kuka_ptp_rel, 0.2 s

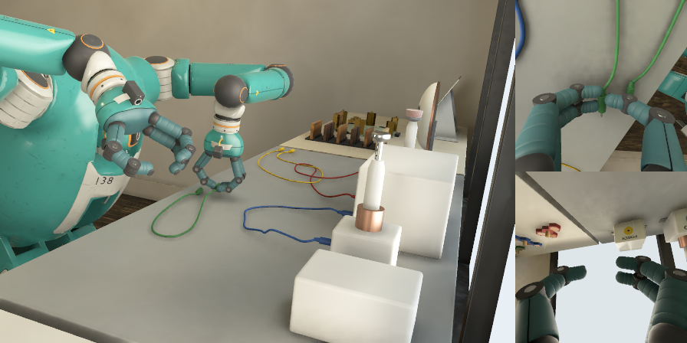R joints 79 117 -40 140 57 -67 -4, 509 -381 1003, 78 -25 -57, 30 95 1, 37, tips 0 -28 129, 12 27 130, -12 27 130. L joints 113 52 -74 122 99 -92 108, 373 70 838, -10 7 -99, -97 -23 8, 5, tips 0 13 130, 12 -7 131, -12 -9 131. Torso joints 360. Base. Camera 872 -971 1189, -35 90 -25, 92 38 8

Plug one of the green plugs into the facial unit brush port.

R: PTP_REL {A1 -0.01, A2 -0.05, A3 0.01, A4 -0.02, A5 -0.01, A6 -0.04, A7 -0.02}
R: GRIP(36.6)
L: PTP_REL {A1 1.32, A2 2.18, A3 1.62, A4 -2.47, A5 0.51, A6 -3.33, A7 -14.86}
L: GRIP(0.0)
L: SET_thumb({thumb_x 0.0, thumb_y -1.1, thumb_z -0.8})
L: SET_index({index_x 0.0, index_y 1.0, index_z -1.0})
L: SET_middle({middle_x 0.0, middle_y 1.0, middle_z -0.5})
